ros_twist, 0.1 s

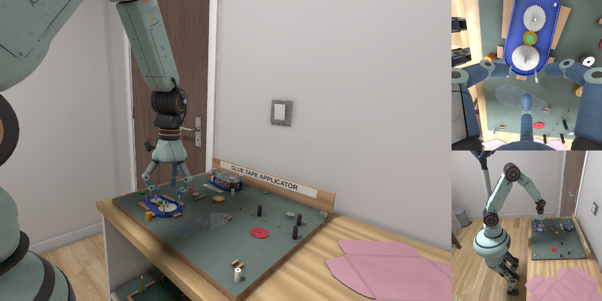R 383 133 84, -1 0 -100, 95 -31 -1, 55, tips 0 -35 137, 31 18 137, -30 18 136. Base. Camera 15 -418 357, 72 66 -23, 68 -73 4

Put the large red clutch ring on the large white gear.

twist: {linear: {x: 0.074, y: -0.202, z: 0.048}, angular: {x: 0.00, y: 0.00, z: 0.00}}
gripper: {position: 0.054}
thumb: {thumb_x: 0.000, thumb_y: 0.000, thumb_z: 0.000}
index: {index_x: 0.000, index_y: 0.000, index_z: 0.000}
middle: {middle_x: 0.000, middle_y: 0.000, middle_z: 0.000}
cmd_vel: {linear: {x: 0.000, y: 0.000}, angular: {z: 0.00}}
